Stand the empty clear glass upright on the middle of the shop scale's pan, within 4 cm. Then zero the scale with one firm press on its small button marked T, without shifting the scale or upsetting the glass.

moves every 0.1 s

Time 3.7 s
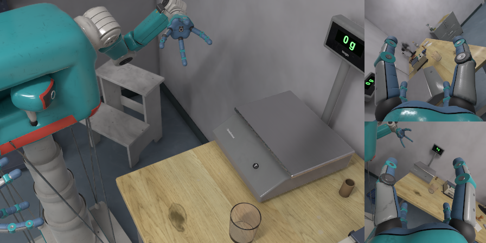C544 R426640355576507565561529426126t500427623i572500623m500572623r428500623e328674342 L505640490519507402402497481126t500573623i573500623m500427623r427500623e442687551

R500499500 L500499500
Li502500499r498500499
Li508500496r492500496
Li514500492r486500492
Li519500488r481500488
Li516500489r484500489
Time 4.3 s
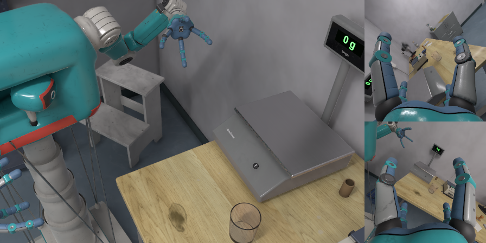C544 R426640355576507565561529426126t500427623i572500623m500572623r428500623e328674342 L505640490519507402402497481126t500573623i584500617m500427623r416500617e443687551

Li511500492r489500492
Li507500495r493500495
hold
Lt500499500m500501500
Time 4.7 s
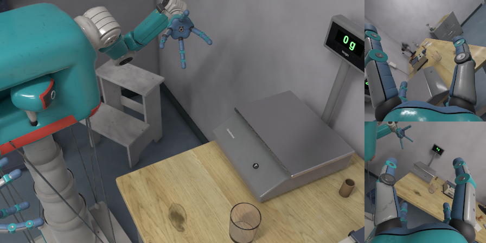C544 R426640355576507565561529426126t500427623i572500623m500572623r428500623e328674342 L505640490519507402402497481126t500573623i597500608m500427623r403500608e443687551

L501501497501500500500t500491500m500509500
L503503490502499501500t500488500m500512500
L505507480505498502500t500489500m500511500
L508511471507497502500t500496501i499500501m500505501r501500501
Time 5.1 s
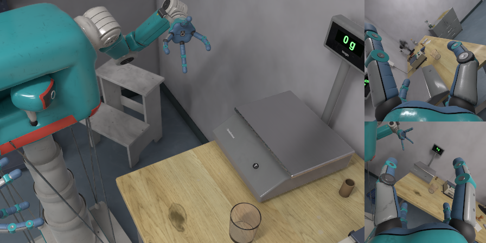C544 R426640355576507565561529426126t500427623i572500623m500572623r428500623e328674342 L507643484521512403402496479108t500561623i597500608m500439623r403500608e444686552

L511515463509496502500t500486502i497500502m500523502r503500502
L513517457511496503500t500501500i499500500m500502500r501500500
L513517457511496504500t500501499e532485508
L513515462510495503500t500504499m500498499e531466520
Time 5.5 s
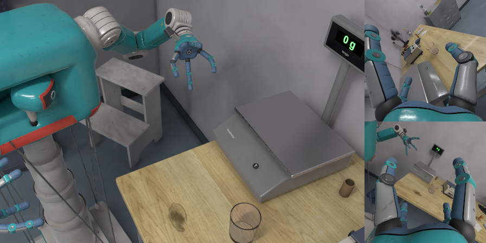C544 R426640355576507565561529426126t500427623i572500623m500572623r428500623e328674342 L512650468524526407404495474098t500558624i595500609m500446625r405500609e455682554

L511514464509496502500t500487500i499500501m500520498r501500501e534442531
L511516461510496503500t500496500i501500500m500503500r499500500e547444518
L513519455511496504500t500502499m500493499e560465492
L515520451511495504500
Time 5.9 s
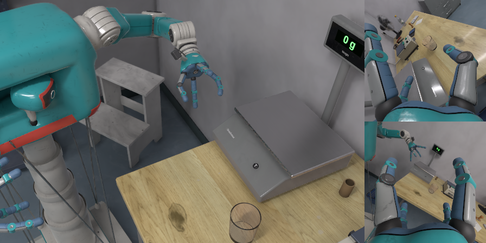C544 R425640355576507565561529426126t500427623i572500623m500572623r428500623e328674342 L517659451528541413405495468089t500553624i596500608m500451624r404500608e475663559

L515520451511495504500
L513518452511495503500
L513518452512495503500
L513519452512495504500
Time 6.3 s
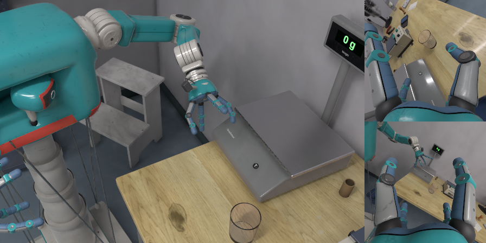C544 R426640355576507565561529426126t500427623i572500623m500572623r428500623e328674342 L525669428531558425409497459103t500558623i596500609m500442623r404500609e501657540

L513519453511496504500
L512519453511496504500e528509436
L511519452512496504500e520515432
L510519452510497503500
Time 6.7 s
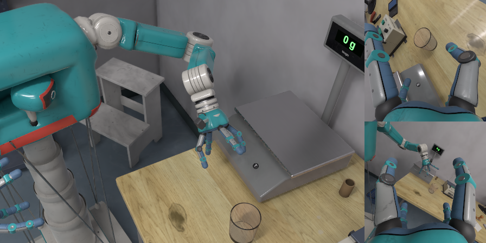C544 R426640355576507565561529426126t500427623i572500623m500572623r428500623e328674342 L531679408532572438412499452103t500558623i596500609m500442623r404500609e514660513

L509518454507498502500
L508515462504499501500
L507511471
L504507481500500500500
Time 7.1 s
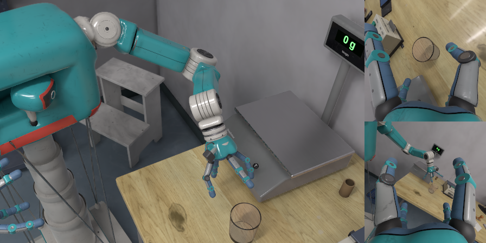C544 R426640355576507565561529426126t500427623i572500623m500572623r428500623e328674342 L536686393532575443413500451103t500558623i596500609m500442623r404500609e516663494

L502504489
L501500495
L500499499
hold
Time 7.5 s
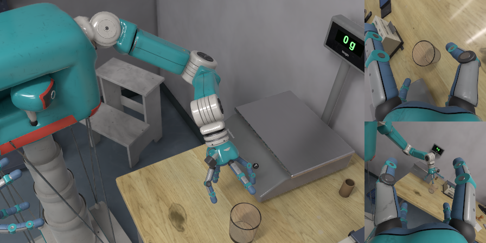C544 R426640355576507565561529426126t500427623i572500623m500572623r428500623e328674342 L536687391532575443413500451103t500558623i596500609m500442623r404500609e516664490

hold
hold
hold
L499497502
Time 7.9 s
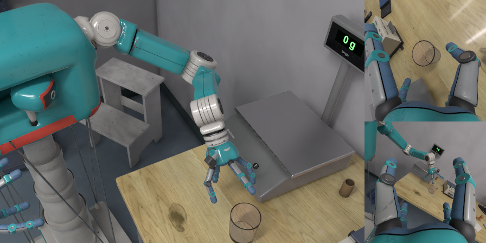C544 R426640355576507565561529426126t500427623i572500623m500572623r428500623e328674342 L536687391532575443413500451103t500558623i596500609m500442623r404500609e516664491

hold
hold
hold
L502503498
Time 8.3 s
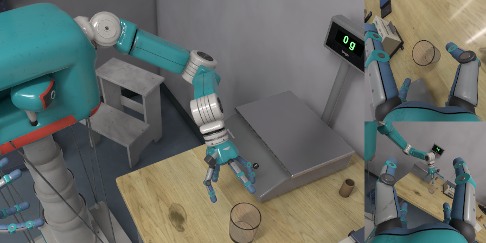C544 R426640355576507565561529426126t500427623i572500623m500572623r428500623e328674342 L536686391532575443413500451103t500558623i596500609m500442623r404500609e516664491

L505508495
L507514491
L509518488
L509520486
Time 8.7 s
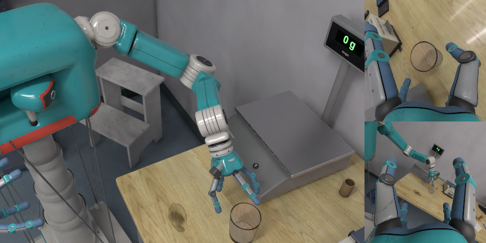C544 R426640355576507565561529426126t500427623i572500623m500572623r428500623e328674342 L540694387532575443413500451103t500558623i596500609m500442623r404500609e514666488

L508520485
L507517487
L505512490t500494500m500504500
L503509492t500493500
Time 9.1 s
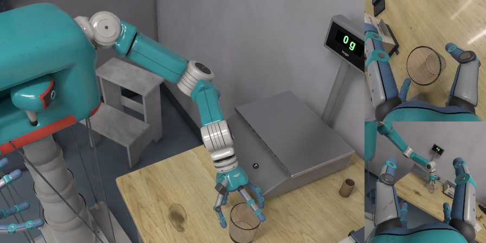C544 R426640355576507565561529426126t500427623i572500623m500572623r428500623e328674342 L543701381532575443413500451099t500556623i596500609m500443623r404500609e513669482

L503507494m500505500
L502503497t500498500m500505500
Lm500505500
Lm500505500
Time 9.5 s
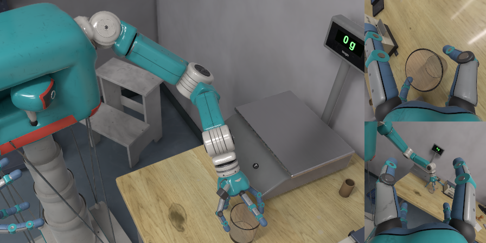C544 R426640355576507565561529426126t500427623i572500623m500572623r428500623e328674342 L544703380532575443413500451090t500552623i596500609m500449623r404500609e512669480

Lt500498500m500505500
Lt500497500m500505500
Lt500496500m500505500
Lt500497500m500501500
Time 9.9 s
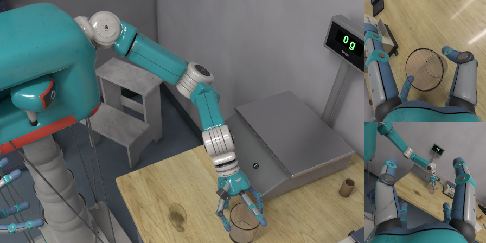C544 R426640355576507565561529426126t500427623i572500623m500572623r428500623e328674342 L544703380532575443413500451082t500549623i596500609m500453623r404500609e512669480

Lt500497500m500499500
hold
Lt500497500
Lt500496500
